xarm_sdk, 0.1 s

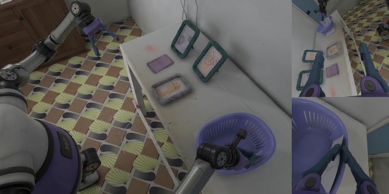R 778 -357 115, 76 -17 -62, -2 -97 24, 1. L 487 307 259, 20 -84 -51, -93 -1 -36, 100. Camera 414 -456 865, 15 56 -81, 91 -41 -11
right.set_servo_cartesian([777.7, -356.5, 114.8, 159.3, -48.2, 14.7])
right.set_gripper_position(8)
left.set_servo_cartesian([487.0, 307.0, 258.8, -144.7, -51.5, -118.5])
left.set_gripper_position(850)

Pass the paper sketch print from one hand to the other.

right.set_servo_cartesian([777.0, -350.0, 125.9, 162.8, -49.3, 10.0])
right.set_gripper_position(0)
left.set_servo_cartesian([487.0, 307.1, 258.7, -144.7, -51.5, -118.5])
